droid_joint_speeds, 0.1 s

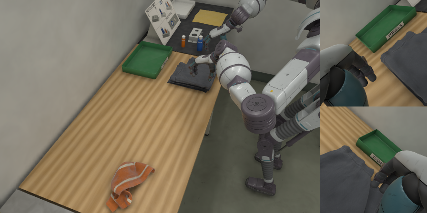R joints 92 48 -91 129 38 -71 69, 580 -53 187, 1 0 -100, 94 34 1, 71, tips 21 13 153, 30 104 155, 5 104 155. L joints 63 70 -61 135 39 -69 60, 547 241 187, 0 0 -100, -99 14 0, 71, tips 22 -13 153, 30 -104 155, 6 -104 154. Torso joints 514. Base. Camera 188 1431 1136, 33 -63 -70, -88 -47 0

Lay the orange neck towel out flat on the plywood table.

[0.00, 0.00, 0.00, 0.00, 0.00, 0.00, 0.00, 0.41, 0.000, 0.000, 0.000, 0.000, 0.000, 0.000, 0.000, 0.000, 0.000, 0.00, 0.00, 0.00, 0.00, 0.00, 0.00, 0.00, 0.41, 0.000, 0.000, 0.000, 0.000, 0.000, 0.000, 0.000, 0.000, 0.000, 0.000, 0.009, 0.100, 0.04]
